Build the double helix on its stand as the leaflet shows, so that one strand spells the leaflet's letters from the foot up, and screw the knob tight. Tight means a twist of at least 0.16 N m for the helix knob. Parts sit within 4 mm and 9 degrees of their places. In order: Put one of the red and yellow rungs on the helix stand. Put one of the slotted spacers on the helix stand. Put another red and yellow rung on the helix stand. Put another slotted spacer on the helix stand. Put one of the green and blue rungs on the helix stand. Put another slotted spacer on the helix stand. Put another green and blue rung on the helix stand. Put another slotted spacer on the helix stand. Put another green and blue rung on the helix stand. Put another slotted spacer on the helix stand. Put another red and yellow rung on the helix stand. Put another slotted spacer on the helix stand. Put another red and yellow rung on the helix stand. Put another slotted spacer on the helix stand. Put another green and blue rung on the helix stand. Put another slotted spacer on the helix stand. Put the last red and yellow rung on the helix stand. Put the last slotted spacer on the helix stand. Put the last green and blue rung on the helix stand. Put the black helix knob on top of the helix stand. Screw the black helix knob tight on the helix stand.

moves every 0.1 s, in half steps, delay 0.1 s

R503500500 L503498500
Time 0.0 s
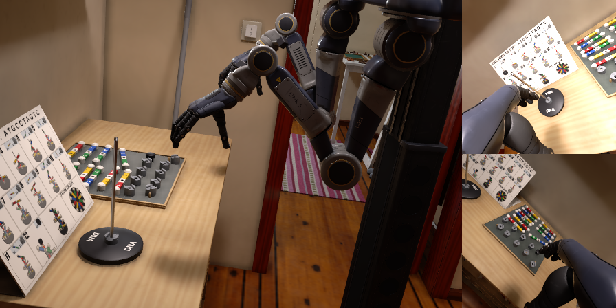C521 R520588632500600500401500488096t515488623i521606624m504606625r487607622l472604602e582601621 L496596527500600500599500512096t515512623i521394624m504394625r487393622l472396602e577598518

B500499503
B499497509
B499495519
B498492528
R502498501 B498490537
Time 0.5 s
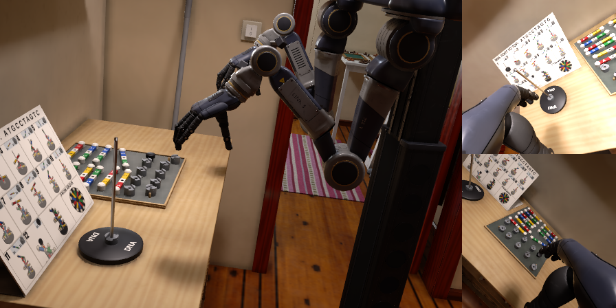C521 R519588630500600500401500485096t515488623i521606624m504606625r487607622l472604602e581601621 L498596525500600500599500515096t515512623i521394624m504394625r487393622l472396602e579598519

L502500501 B497488545
B497485553
B497483559
B497482565
B496481570
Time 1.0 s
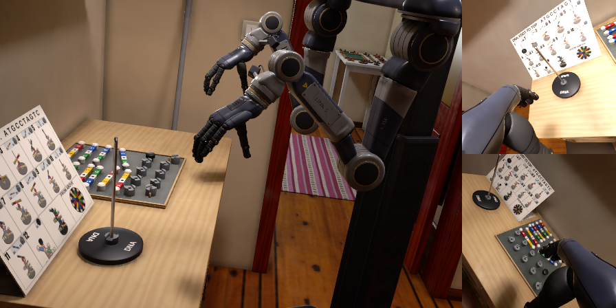C521 R509588619500600500407500465096t515488623i521606624m504606625r487607622l472604602e572601622 L510596511500600500594500535096t515512623i521394624m504394625r487393622l472396602e590598522

B496479574
B496478576
B496478578
B496478579
B497478578
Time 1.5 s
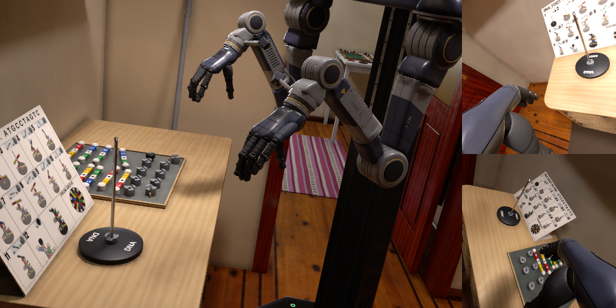C521 R500588600500600500421500439096t515488623i521606624m504606625r487607622l472604602e559601622 L532596497500600500579500561096t515512623i521394624m504394625r487393622l472396602e605598530

B497479576
B496480573
B496481569
B497482564
B497484559
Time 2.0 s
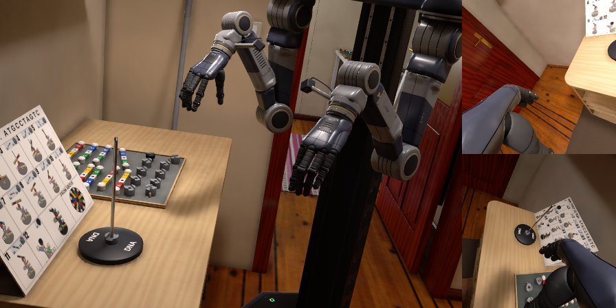C521 R496588579500600500442500419096t515488623i521606624m504606625r487607622l472604602e547601617 L557596490500600500559500581096t515512623i521394624m504394625r487393622l472396602e617598542

B497486552
B497488544
B498490535
B498492526
B499495518
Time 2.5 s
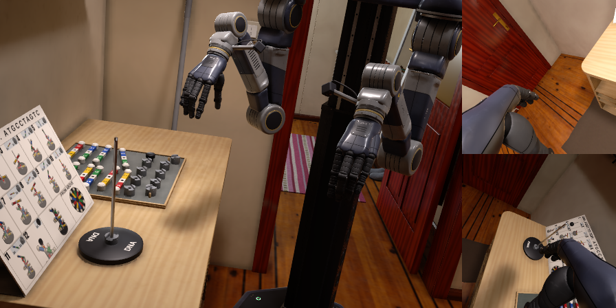C521 R497588566500600500457500410096t515488623i521606624m504606625r487607622l472604602e540601612 L572596489500600500544500590096t515512623i521394624m504394625r487393622l472396602e623598552

B500498509
hold
hold
hold
hold
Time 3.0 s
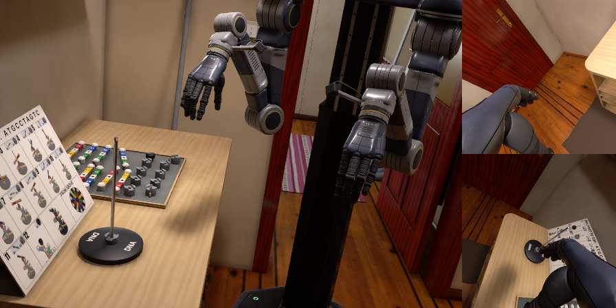C521 R497588564500600500459500409096t515488623i521606624m504606625r487607622l472604602e539601611 L574597489500600500541500591096t515512623i521394624m504394625r487393622l472396602e624598554

hold
R502506501e498506499 L502506501e500506500
R502520501e498520499 L502520501e500520500
R502536501e502534501 L502536501e500534500
R502546501e506540508 L502546501e503542503
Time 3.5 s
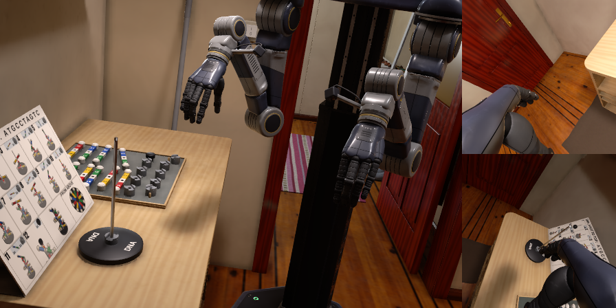C521 R497591564500600500459500409096t515488623i521606624m504606625r487607622l472604602e539603611 L574600489500600500541500591096t515512623i521394624m504394625r487393622l472396602e624600554

R502548501e508540512 L502548501e503542505
R502544501e505540507 L500542503e500540503
R500538503e500540500 L500538503e500540500
R500530503e491540489 L502532501e497538495
R502516501e485532480 L502516501e493528489
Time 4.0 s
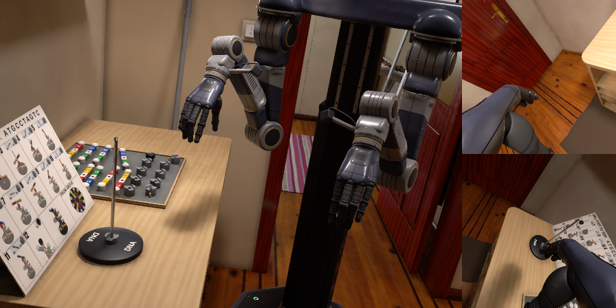C521 R497604564500600500459500409096t515488623i521606624m504606625r487607622l472604602e541614613 L574613489500600500541500591096t515512623i521394624m504394625r487393622l472396602e625612555

L502502501
hold
hold
hold
R482506509t500501500i500499500m500498500r500498500l500499501
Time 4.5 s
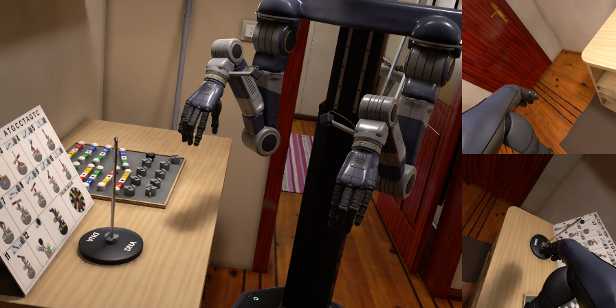C521 R497605564500600500459500409096t515488623i521606624m504606625r487607622l472604602e539618611 L574614489500600500541500591096t515512623i521394624m504394625r487393622l472396602e624615554

R460514516500504500500t500505502i500497501r500495500l500496502
R437522526500512500500t500503501m500497500r500497500l500498501
R418528536500520500500t500509502i500494501r500493500l500495502
R406532541500528500500t500520503i500489503m500496501r500495500l500497502
R400534542499536502500t500504500i500495500m500493500l500498501
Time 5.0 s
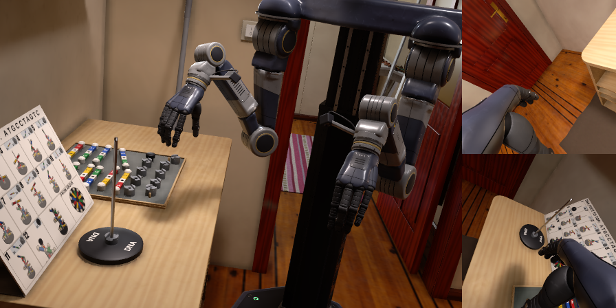C521 R484610570501600500451500413095t515493624i521602625m504603625r488602622l472601604e538618609 L574614489500600500541500591096t515512623i521394624m504394625r487393622l472396602e624615554

R399534543500538503500t500499499i500498499m500490500r500495500l500495503
R399534543502538501500t500498498i500497498m500489499r500495500l501493503
R397532542502540501500t500505499i500497498m500495500r500495500
R397534542500540503500i500492499m500495500r500492500l501492502
R399534543500540503500i500495500m500495500r500495500l500494501
